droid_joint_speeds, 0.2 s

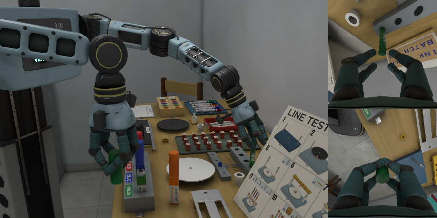R joints 102 43 -111 91 -82 78 -143, 519 -213 214, 0 0 -100, 99 15 0, 0, tips 19 0 127, 19 6 132, -19 0 127, -19 -6 133. L joints 82 26 -107 51 76 -45 -47, 710 246 122, 50 5 -86, -9 100 0, 26, tips 19 21 131, 19 -21 131, -19 -21 131, -19 21 131. Torso joints 774. Base. Camera 865 -627 487, -47 84 -29, 88 48 -2

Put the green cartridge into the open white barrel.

[0.00, 0.00, 0.00, -0.01, 0.00, 0.00, 0.00, 1.00, 0.000, 0.000, 0.000, 0.000, 0.000, 0.000, 0.000, 0.000, 0.000, 0.000, 0.000, 0.000, 0.00, -0.01, 0.00, -0.01, 0.00, 0.00, -0.01, 0.85, 0.000, -0.039, 0.000, 0.000, 0.024, 0.000, 0.000, 0.019, 0.001, 0.000, -0.017, 0.001, 0.000, 0.000, 0.000, 0.00]
